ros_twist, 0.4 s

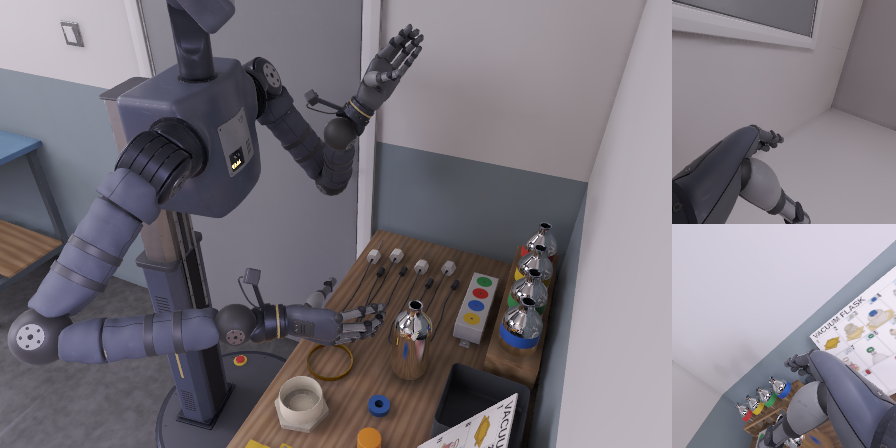R 441 -224 342, 45 89 -9, 89 -45 2, 96, tips 15 -12 123, 21 106 124, 4 106 125, -13 107 122, -28 104 102. L 450 110 694, 69 -35 64, -2 -88 -47, 96, tips 15 12 123, 21 -106 124, 4 -106 125, -13 -107 122, -28 -104 102. Base. Camera 603 -904 987, -23 79 -57, 96 28 0

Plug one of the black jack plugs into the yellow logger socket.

right_twist: {linear: {x: 0.000, y: 0.000, z: 0.000}, angular: {x: 0.00, y: 0.00, z: 0.00}}
right_gripper: {position: 0.096}
right_thumb: {thumb_x: 0.000, thumb_y: 0.000, thumb_z: 0.000}
right_index: {index_x: 0.000, index_y: 0.000, index_z: 0.000}
right_middle: {middle_x: 0.000, middle_y: 0.000, middle_z: 0.000}
right_ring: {ring_x: 0.000, ring_y: 0.000, ring_z: 0.000}
right_little: {little_x: 0.000, little_y: 0.000, little_z: 0.000}
left_twist: {linear: {x: -0.001, y: 0.001, z: 0.000}, angular: {x: 0.00, y: 0.00, z: 0.00}}
left_gripper: {position: 0.096}
left_thumb: {thumb_x: 0.000, thumb_y: 0.000, thumb_z: 0.000}
left_index: {index_x: 0.000, index_y: 0.000, index_z: 0.000}
left_middle: {middle_x: 0.000, middle_y: 0.000, middle_z: 0.000}
left_ring: {ring_x: 0.000, ring_y: 0.000, ring_z: 0.000}
left_little: {little_x: 0.000, little_y: 0.000, little_z: 0.000}
cmd_vel: {linear: {x: -0.001, y: 0.000}, angular: {z: 0.625}}
